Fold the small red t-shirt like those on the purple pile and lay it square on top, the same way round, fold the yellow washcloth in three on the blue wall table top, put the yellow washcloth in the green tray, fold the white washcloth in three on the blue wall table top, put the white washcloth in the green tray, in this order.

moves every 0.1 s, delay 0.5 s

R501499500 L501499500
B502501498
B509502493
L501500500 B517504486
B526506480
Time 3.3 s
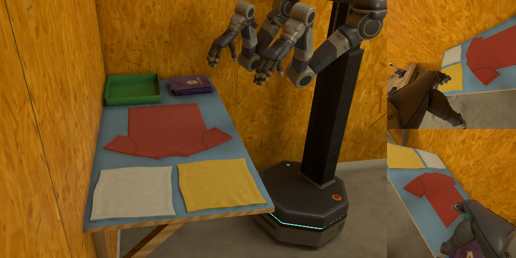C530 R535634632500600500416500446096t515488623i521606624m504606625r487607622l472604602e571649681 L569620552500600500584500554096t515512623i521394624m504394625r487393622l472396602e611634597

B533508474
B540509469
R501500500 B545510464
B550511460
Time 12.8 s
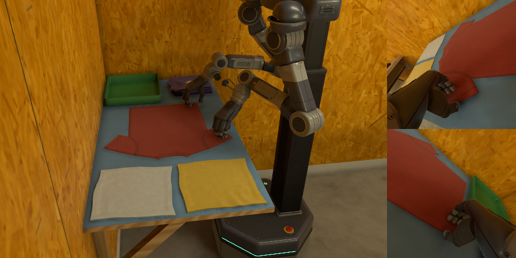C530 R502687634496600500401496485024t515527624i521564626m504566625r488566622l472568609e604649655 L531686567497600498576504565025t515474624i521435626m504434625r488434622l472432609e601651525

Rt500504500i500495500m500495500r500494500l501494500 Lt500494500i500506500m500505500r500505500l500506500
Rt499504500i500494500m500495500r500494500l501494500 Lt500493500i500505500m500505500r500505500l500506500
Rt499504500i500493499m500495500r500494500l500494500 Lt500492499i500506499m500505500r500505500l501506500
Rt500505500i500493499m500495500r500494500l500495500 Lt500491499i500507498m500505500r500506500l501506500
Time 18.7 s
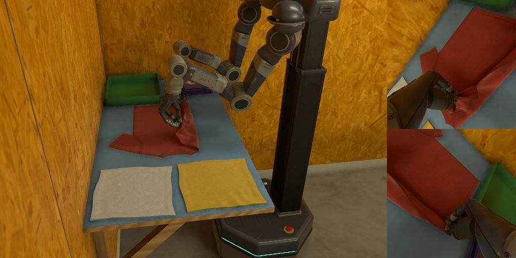C530 R487680632551586507415551488000t516540625i523551626m502547624r488547622l472549609e544657666 L483672560550586490585449484000t516460625i522448626m502454625r488453622l473451610e546649576

R498503500501500494500 L495511500498505494500
R499502499501500495500 L496510500499504496500
L498505500499502498500
hold
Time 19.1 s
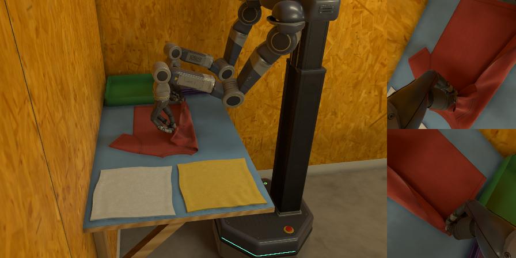C530 R486681631560579509422561488000t516540625i523551626m502547624r488547622l472549609e537655666 L479678559558579483576439478000t516460625i522448626m502454625r488453622l473451610e538645575

hold
hold
hold
hold
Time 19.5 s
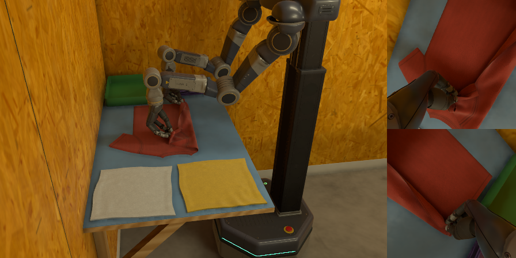C530 R485682631566574510426567489000t516540625i523551626m502547624r488547622l472549609e533653666 L476682559563574478570433475000t516460625i522448626m502454625r488453622l473451610e535643574

Rt503527487i497483492m502496497r500503500l500502500 Lt502472486i497518492m502504497r500498500l499498500
Rt501510495i498498498m501505500r499509500l499509501 Lt500489495i499502499m501494500r499492500l499493500
Rt500493499i499505498m500515501r499519502l499515500 Lt499507499i499490499m500484501r499481502l499486500
Rt500488500i500513500m501514500r500512500l500515500 Lt499512500i499493498m501488500r500487500l500485500
Rt500486501i500513499m501515500r501507499 Lt499515501i499485500m501487500r501493499
Rt500492501i500509500m501507500r501503499 Lt500508501i499492500m501493500r501497499l501494500
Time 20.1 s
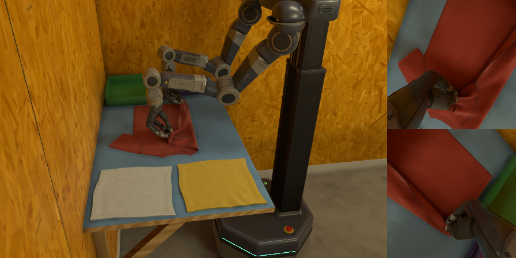C530 R485682631566575510426567489000t516540625i522551626m503547624r488547622l472549609e533654666 L476682559563574478570433475000t516460625i522448626m503454625r488453622l473451610e535643574

Rt500498501i500502500 Lt500502500i500497500m500496500
Rm500499500r500502500 Lr500498500
Rt500501500m500499501 Li500501500
hold
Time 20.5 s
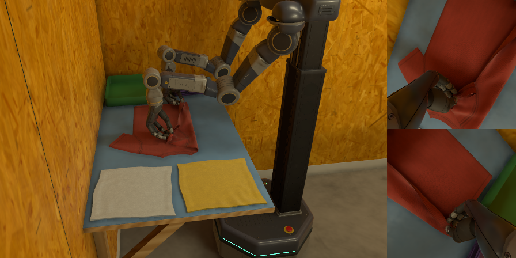C530 R485682631566575510426567489014t515532624i521561625m504561625r487563622l472565610e533654666 L476682559563574478570433475013t515468624i521440625m504440625r487437622l472436610e535643574

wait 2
R499500500500500502500 L500500500501500502500
R497500500499500506500 L498500501502500505500
R497499499499500509500 L496500502503500508500
R496499499499500510500 L495499502504500510500
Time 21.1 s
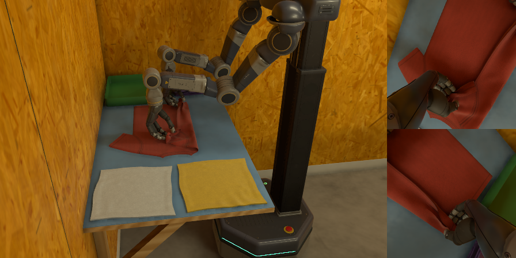C530 R485682631566575510426567489022t515528625i521566625m504566626r488566622l472567610e533654666 L476682559563574478570433475023t515472624i521434625m504434625r488434622l473432610e535643574

R495500499498500511500 L494499502504500512500
R493499499498500513500 L493500502504500512500
R492499499498500513500 L492500503504500512500
R491500498498500513500 L491499504505500512500
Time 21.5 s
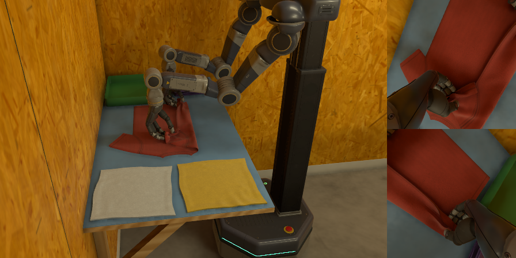C530 R483682631560580509421560489022t515528625i521566625m504565626r488566622l472567610e535654666 L475682560558579480575439474023t515472624i521434625m504434625r488434622l473432610e537644574

R491500498498500512500 L490499504505500512500
R490499499499500512500 L489499504504500511500
R489499498499500512500 L489499504504500511500
R489499498498500511500 L489499503504500511500
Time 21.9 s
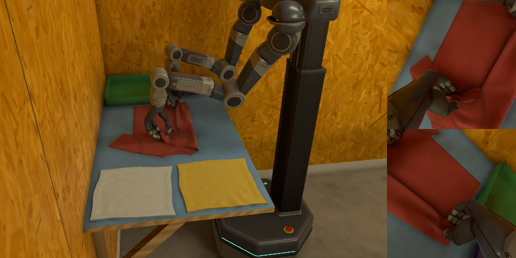C530 R479683631544589506412545487022t515528625i521566625m504565626r488566622l472567610e541657666 L471682561542589485584455470023t515472624i521434625m504434625r488434622l473432610e541647574

R489496498498500510500 L489495502503500509500
R487490497499500508500 L489490501502500507500e497497504
R487483496499500506500e487496505 L489483499502500506500
R487477496499500506500 L491478499502500506500
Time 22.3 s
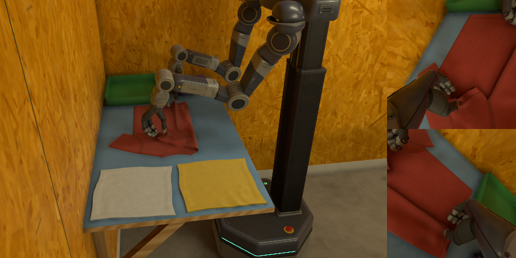C530 R473683630527596504405527486022t515528625i521566625m504565626r488566622l472567610e547658666 L465682563526596491591473468023t515472624i521434625m504434625r488434622l473432610e545649574

R489475498499500505500 L492477498502500505500
R491477497500500504500 L494478498502500504500
R494485498500500503500 L496485499
R498494499 L499494499500500501500
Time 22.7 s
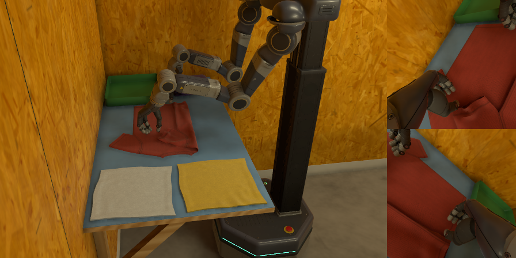C530 R467679628515599502402515485022t515528625i521566625m504565626r488566622l472567610e546658667 L459678564514599495593485467023t515472624i521434625m504434625r488434622l473432610e544649575

hold
hold
L501499500
hold
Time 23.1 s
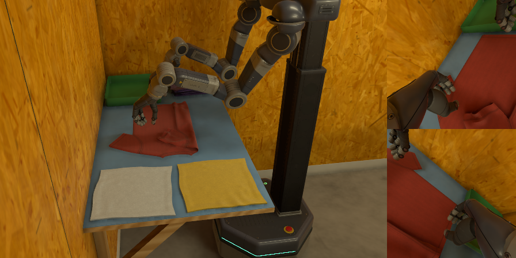C530 R462670627508600502401508485022t515528625i521566625m504565626r488566622l472567610e540656667 L455669563508600497594491467023t515472624i521434625m504434625r488434622l473432610e541647576

R501499500
R502499500
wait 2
R494499499t500498500i500501500m500501500r500501500l501502500 L495500498500500501500t500502500i500498500m500498500r500498500l500498500
R487499498500500501500t500496500i500504500m500504500r500504500l501505500 L487500496t500504500i500496500m500496500r500496500l500496500
R483500498500500502500 L482500494501501502500m500497500
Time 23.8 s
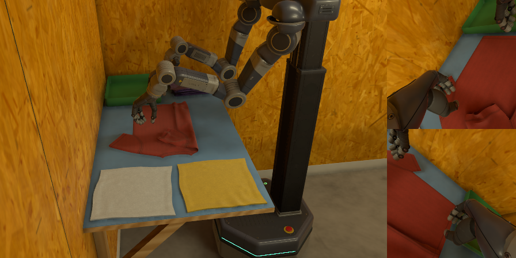C530 R462670627508600501401508485022t515528625i521566625m504565626r488566622l472567610e540656667 L456669563508600497594491467023t515472624i521434625m504434625r488434622l473432610e541647576

R481501498499500503500 L481500493501501503500t500502500
R480501497499500503500 L480500493501501503500
R480500497500500503500 L480501493501501503500
R481501497500500503500 L480502493501501503500
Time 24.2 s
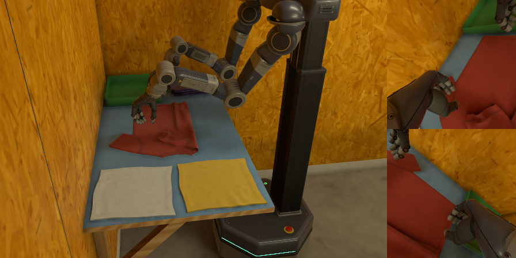C530 R460669627508600501401508485024t515527625i521566625m504566626r488566622l472568610e538655667 L454670563508600497594492467025t515473624i521433625m504433625r488433622l473431610e539646575

R481503497499500503500 L480502493501501503500
R482504498499500503500 L480504493501501503500
R484506498500500503500 L481506494501501503500
R485512498 L482511494
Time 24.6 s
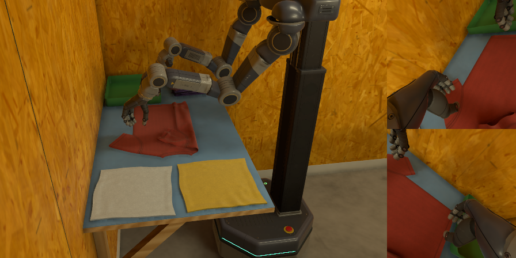C530 R451670626505600501401505485030t515524625i521570625m504569626r488570622l473572610e533653667 L444670560504600499594496465030t515476624i521431625m504431625r488430622l473428610e533642573

R487517498499500502500 L484516494500500502500
R491518498 L488517495
R496517499500500501500 L494517498
R499515500 L498515499
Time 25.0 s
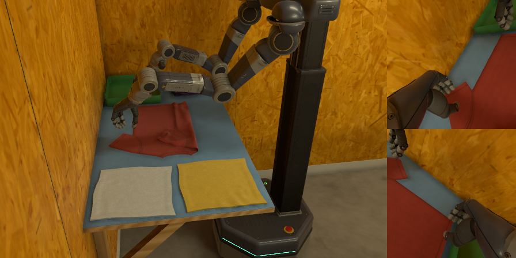C530 R441673625500600500401500485030t515524625i521570625m504569626r488570622l473572610e529651667 L434673556500600500593500463030t515476624i521431625m504431625r488430622l473428610e527637569

R501513500 L501513500
R501507500 L502507500
L501502500
R501499500
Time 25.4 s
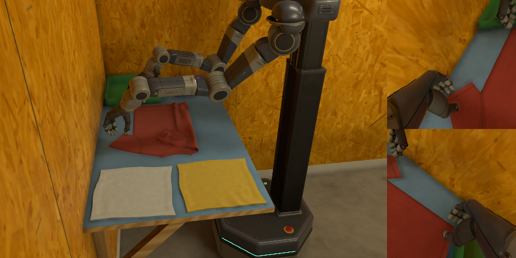C530 R437680624499600500401499485030t515524625i521570625m504569626r488570622l473572610e529651666 L428679554499600500593501463030t515476624i521431625m504431625r488430622l473428610e524635566

hold
hold
hold
hold
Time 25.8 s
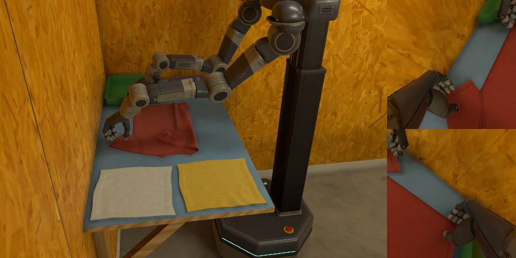C530 R436684624499600500401499485030t515524625i521570625m504569626r488570622l473572610e530652666 L427684554499600500593501463030t515476624i521431625m504431625r488430622l473428610e525635565

R500498500
hold
R501499500
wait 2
R500503500 L500503501
R499507500 L498506501
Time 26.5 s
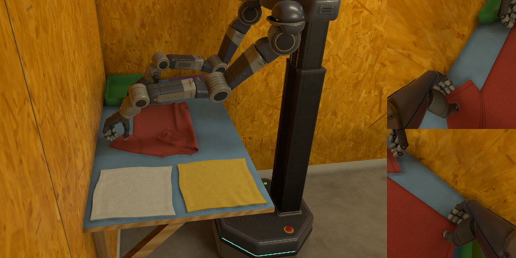C530 R436684624499600500401499485030t515524625i521570625m504569626r488570622l473572610e529652666 L427684554499600500593501463030t515476624i521431625m504431625r488430622l473428610e525635565

R499507500 L498507501
R500505500 L500505500
hold
R501502500 L502503500
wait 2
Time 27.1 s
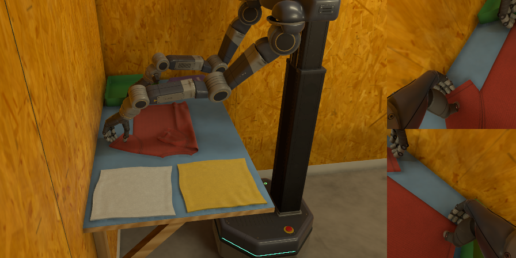C530 R436686624499600500401499485030t515524625i521570625m504569626r488570622l473572610e530652666 L426686555499600500593501463030t515476624i521431625m504431625r488430622l473428610e524635565

Rt500506500i500495500m500494500r500494500l500496500 Lt500495500i500505500m500504500r500505500l500505500
hold
Rt500506500i500495500m500494500r500494500l500496499 Li500505500m500504500r500505500l500505500
Rt500506500i500495500m500494500r500494500l500494499 Lt500495500i500505500m500504500r500505500l500506500
Rt500505500i500495500m500494500r500494500 Li500505500m500504500r500505500l500506500
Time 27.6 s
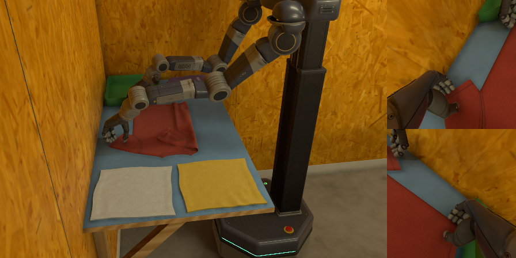C530 R436686624498600500401498485031t515524624i521570625m504569626r488570622l473572610e529652666 L426686555498600500593502463030t515476624i521431625m504431625r488430622l473428610e524635564

Rt500506500i500495500m500494500r500494500l500496500 Lt500495500i500506500m500504500r500505500l500506500
Rt500507500i500495500m500494500r500494500l500496500 Lt500495500i500506500m500504501r500506500l500506500
Rt500507499i500495500m500494499r500494500l500496500 Lt500494500i500506500m500504501r500505500l500506500
Rt500508499i500494500m500494499r500494500l500496500 Lt500494500i500506500m500505500r500506500l500506500
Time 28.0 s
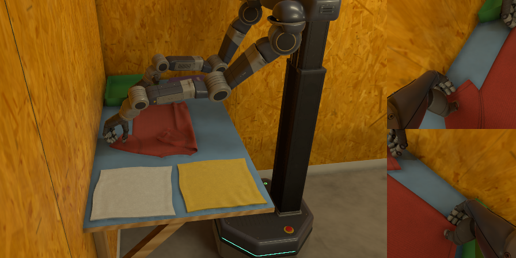C530 R436686624499600500401498485019t515529625i521563625m504562626r488562622l473566609e529652666 L426686555498600500593501463021t515472624i521437626m504436625r488437622l472435610e524635564

Rt501508499i500494499m500494499r500494499l500496500 Lt500494500i500507500m500506500r500506500l500506500
Ri500493499m500495500r500494499l500496500 Lt500493500i500507499m500505500r500506500l501506499
Rt501502499i500494499m500495500l500496500 Lt500492499i500507498m500505500r500506500
Ri500494499l500496500 Lt500495499m500506500
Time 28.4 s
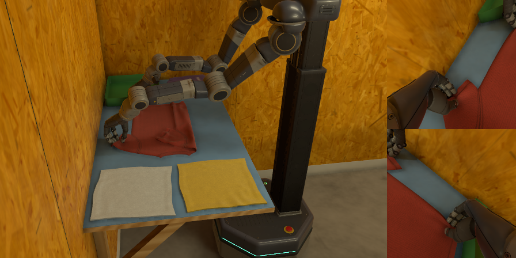C530 R436686624498600500401498485007t514534625i521557626m504554626r488554622l472560609e529652666 L426686555498600500593502463010t515467625i521444626m504441626r488444622l472443610e524635564

Rt501511497i500496498m500497498l500494500 Lm500506500
Rt502524492i499491496m501495497 Lt501487496i499506498m500502498
Rt504535485i498486493m501492495 Lt503474491i498512496m501504497
Rt504539482i498484492m501490494 Lt504463484i498518492m501507495
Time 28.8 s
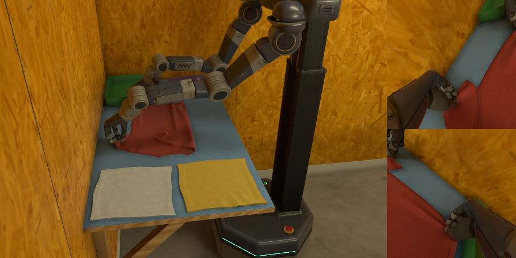C530 R436686624498600500401498485000t515535625i521551626m504549626r487547621l472555609e529652666 L426686555498600500593502463000t514464626i521449626m504448626r487452622l473451609e524635564

Lt505462482i498520491
Rm501489494 Lm500509495
Rt504537482i496481491
hold
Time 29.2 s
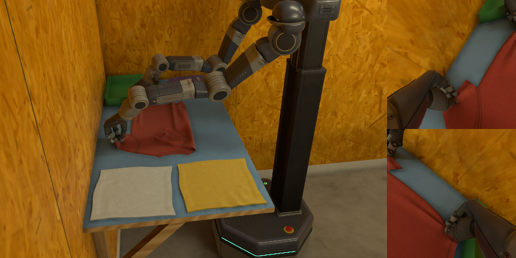C530 R436686624498600500401498485000t516536626i524548625m504549626r487546621l472550609e529652666 L426686555498600500593502463000t514462625i521449626m504450626r488453622l473451609e524635564

Rm499488494
hold
Lm502510495
hold
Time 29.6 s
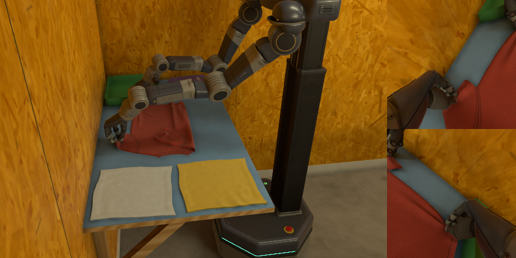C530 R436686624498600500401498485000t516538625i522552626m506550626r487546621l472549609e529652666 L426686555498600500593502463000t513460625i521450625m503449625r488453622l473451609e524635564

hold
hold
hold
hold
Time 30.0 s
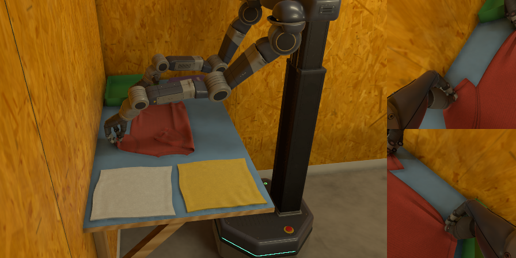C530 R436686624498600500401498485000t517538625i523552626m508550626r487546621l472549609e529652666 L426686555498600500593502463000t513457624i521455624m503448626r488453622l473451609e524635564

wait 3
R503500499500500501500 L505496501501498500500e503502507
R504497500 L509489501501496501500
R506494501500500501500 L511483502501495502500
R507491501499500502500 L513480502500494502500
R507489500499500502500 L514479502500493502500
R507489501500500502500 L515479502501492502500
R508490501500500503500 L517480502501491503500
R509491501500500504500 L516482502501492503500
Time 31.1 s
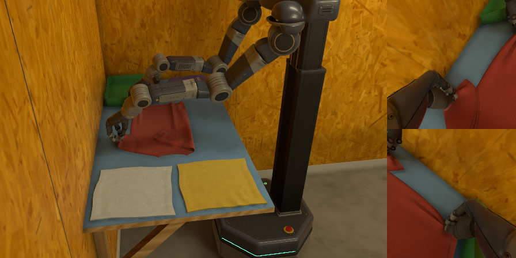C530 R437685624497600500401496485000t517538625i523552626m508550626r487546621l472549609e531653666 L430681555496600501595504469000t512456624i521455624m502447626r488453622l473451609e527638568

R506493500 L511489501501495502500
R502497500500500501500 L504496500
hold
hold
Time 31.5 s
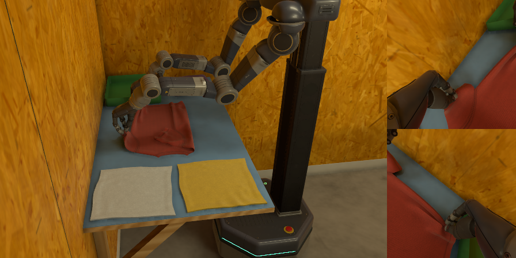C530 R439681624493600499401493485000t517538625i523552626m508550626r487546621l472549609e534654666 L435673556492600501598508480000t512456624i521455624m502447626r488453622l473451609e534643573

hold
hold
hold
hold
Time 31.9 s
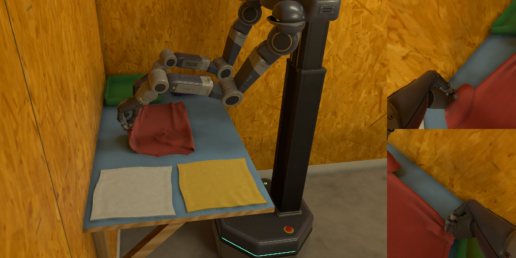C530 R440679625491600499402491485000t517538625i523552626m508550627r487546621l472549609e536655666 L438670556490600502598510484000t512456624i521455624m502447626r488453622l473451609e537644574

R501500500
hold
hold
hold
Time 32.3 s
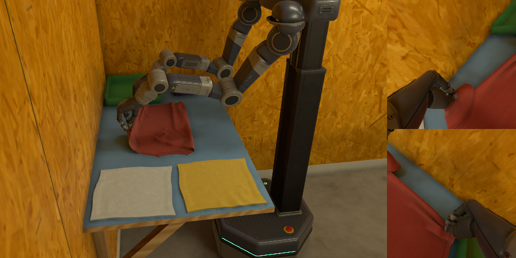C530 R440679625491600499402491485000t517538625i523552626m508550627r487546621l472549609e536655666 L438670556490600502598510484000t512456624i521455624m502447626r488453622l473451609e537644574

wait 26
R504496500499500502500 L505496501500498501500
R507493501499500503500 L509492501500496502500
R509493501500500504500 L511490501500495502500
R510494501500500504500 L512490502500495502500
R510495501499500504500 L513491502500495503500
R510495501499499504500 L514491502500494503500
R511496502499498505500 L515492502500493503500
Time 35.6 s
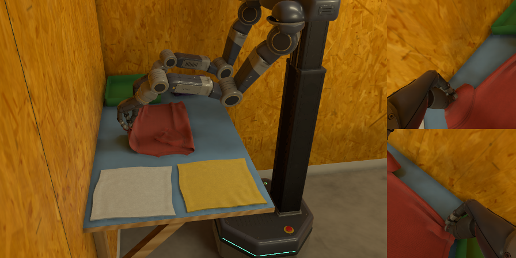C530 R441678625489599498402489485000t517538625i523552626m508550627r487546621l472549609e538656667 L439670557489599502599511486000t512456624i521455624m502447627r488453622l473451609e539646575

R512496502499498506500 L517493502500493504500
R512497502499498506500 L518494503500493504500e521508503
R511499502500498506500 L518495503500493504500e521508502
R511500501499499506500 L518496503500492505500
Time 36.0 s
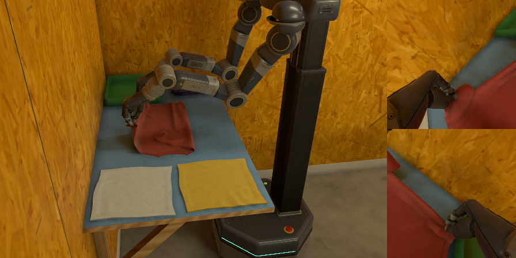C530 R445676625483598497403483485000t517538625i523552626m508550627r487546621l472549609e544658666 L444665557485599500599515494000t512456624i521455624m502447627r488453622l473451609e545649577

R510501501499499506500 L519498502500492505500
R510501501499498506500 L520500503499493505500
R510501501499498506500 L521502503499493506500
R509502502498499506500 L521504503499493507500
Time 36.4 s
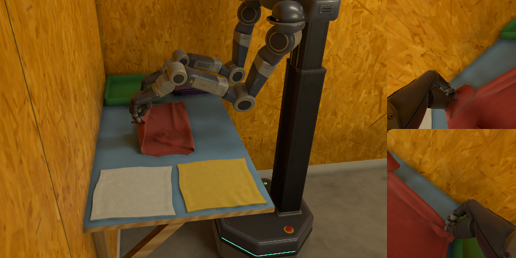C530 R449674626474597495405474482000t517538625i523552626m508550627r487546621l472549609e554660665 L451662558479598499598521505000t512456624i521455624m502446627r488453622l473451609e555653577

R509502502498499507500 L521506503498494507500
R509503501499499507500 L521507504498494506500
R508503501499499506500 L521508504499494506500
R507504501498498506500 L520510503498495507500
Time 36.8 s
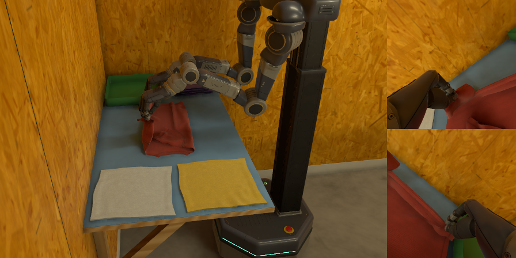C530 R453675626466594493408465481000t517538625i523551626m508550627r487546621l472549609e565661663 L459662560472596495594529516000t512456624i521455624m502446627r488453622l473451609e568658572

R506505501498498506500 L519511503498496507500
R506505501499499506500 L518512503498496507500
R506505501499499506500 L517514503498496507500
R506505500499499505500 L516514503498496506500
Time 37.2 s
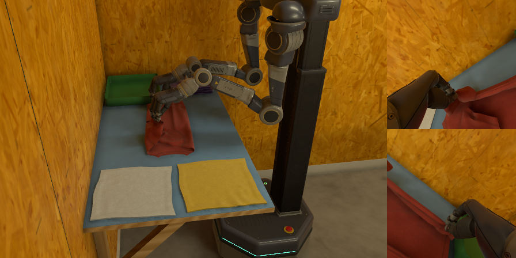C530 R457676627456589490413455480000t517538625i523551626m508550627r487546621l472549609e575660660 L469665561461592489588540526000t512456624i521455624m502446627r488453622l473451609e582661559

R506505501499499505500 L514513503498496506500
R505505501499499505500 L513513502498497506500
R504506501499499504500 L512513503498498505500
R504505501499499503500 L510513502498498504500e499497489
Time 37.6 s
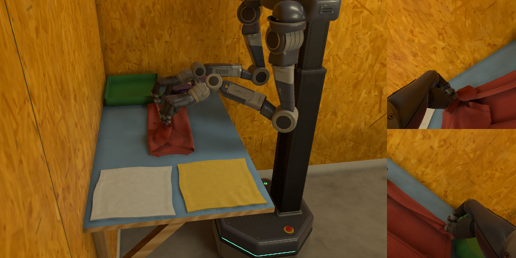C530 R459678627449585487418447479000t517538625i523551626m508550627r487546621l472549609e582659658 L475670562453587483582550529000t512456624i521455624m502446627r488453622l473451609e591659544

R504504501499500503500 L508510501499498504500
L505506501
hold
hold
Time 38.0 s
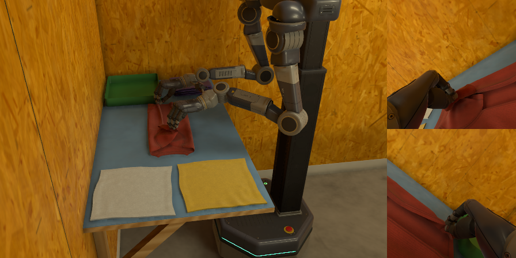C530 R460680627443581485422441479000t517538625i523551626m508550627r487546621l472549609e585658658 L481675563446581478576558531000t512456624i521455624m502446627r488453622l473451609e593657536

hold
hold
Ri496481491m497488494r500501500 Lr500499500
Rt501526488i497488494m496494495r500505501l499504501 Lt506480491i499506497m502507496r500495500l499496501
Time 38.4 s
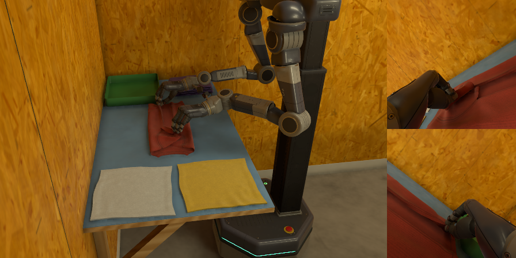C530 R461682628440579484424438479000t517538625i523551626m508550627r487546621l472549609e587657659 L483679563443579476572562531000t512455624i521455624m502446627r488453622l473451609e593656534

Rt499506496i498503499m496504498r499514501l499510501 Lt504500498i501492501m502497498r500489500l499491501
R501500501t498492499i499512500m497514500r500515500l500515500 Lt503514500i500484501m501490498r500486500l499485501
Rt499488500i500512500m499512500r501510500 Lt503518501i500485501m501489499r500485501l500489500
Rt499487501i500511500m499512500r501507500 Lt502516502i500487501r500492500
Rt500494500i500504499m500505499r500504500l501505500 Lt500506501i500494500m500497500r500496499l501495499
Rt500499500i500501500m500502500 Lr500499499
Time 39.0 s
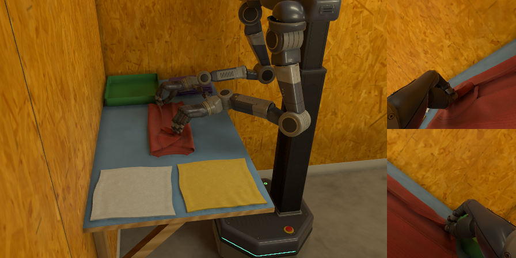C530 R461682628441579484424438479000t516540625i521554626m505551625r487553622l471554610e587657659 L483679563443579476572561531000t512455623i521451625m503444626r488448622l472447610e593656534

Ri500499500 Lm500501500
hold
hold
hold
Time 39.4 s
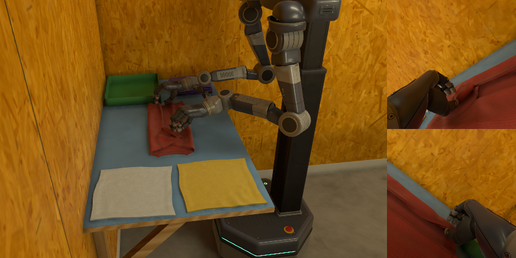C530 R461682628441579484424438479022t514528624i521566626m504565625r488564622l472565609e587657659 L483679563443579476572561531023t515472624i521436626m504434625r487435622l472436610e593656534

R501499500
R503499500500500497500e501499494 L502499501501500498500
R504499500501500495500e501499489 L504499502502500495500
R505498501502501493500e500500489 L506500503503500493500
R507498501502501491500 L507500503503500492500
R507499501502501490500 L508499504504500491500
